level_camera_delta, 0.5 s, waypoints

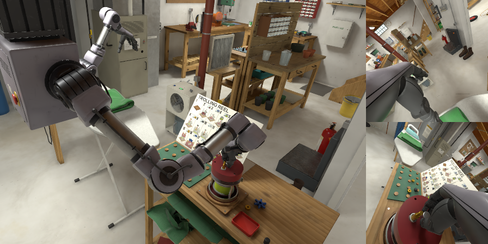R 229 631 762, 3 100 0, -25 1 97, 13, tips 15 32 124, 22 60 125, 5 61 125, -12 43 56, -28 40 51. L -309 390 1479, 0 100 0, -73 0 -68, 96, tips 15 12 123, 26 -105 124, 5 -106 125, -16 -106 122, -40 -102 103. Base. Camera 805, 4 51 86, 100 -7 0

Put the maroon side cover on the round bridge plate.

R500516500500500500487t502521493i499491497m500490496r500499500l500500500 L500500500t500500500 B500500500
